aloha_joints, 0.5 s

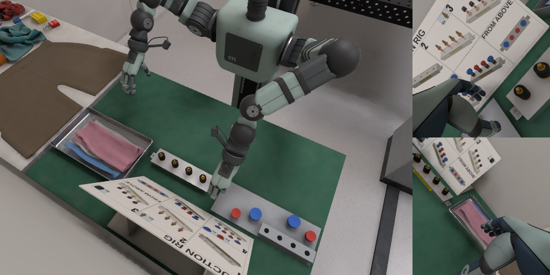R joints 156 56 56 129 72 -7 -21, 430 -247 176, -1 0 -100, 100 1 -1, 81, tips 12 -11 103, 18 88 105, 4 90 105, -11 90 102. L joints 136 20 37 99 40 0 -13, 585 158 84, 1 0 -100, -100 -2 -1, 50, tips 12 -7 104, 20 -70 105, 5 -71 105, -9 -34 55. Torso joints 616. Base. Camera 832 267 802, -45 -27 -85, -51 86 -1
[2.370, 0.348, 0.640, 1.736, 0.691, -0.004, -0.233, 0.63, 0.012, -0.007, 0.104, 0.020, -0.070, 0.105, 0.005, -0.071, 0.105, -0.009, -0.034, 0.055, 2.729, 0.978, 0.973, 2.258, 1.265, -0.124, -0.364, 1.00, 0.012, -0.011, 0.103, 0.018, 0.088, 0.105, 0.004, 0.090, 0.105, -0.011, 0.090, 0.102, 0.616, 0.000, 0.000, 0.000]

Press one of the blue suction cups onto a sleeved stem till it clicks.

[2.404, 0.537, 0.498, 1.720, 0.593, -0.024, -0.447, 0.63, 0.012, -0.007, 0.104, 0.020, -0.071, 0.105, 0.006, -0.071, 0.105, -0.009, -0.034, 0.055, 2.728, 0.977, 0.973, 2.258, 1.264, -0.124, -0.364, 1.00, 0.012, -0.011, 0.103, 0.018, 0.089, 0.104, 0.004, 0.089, 0.105, -0.011, 0.090, 0.102, 0.616, 0.000, 0.000, 0.000]
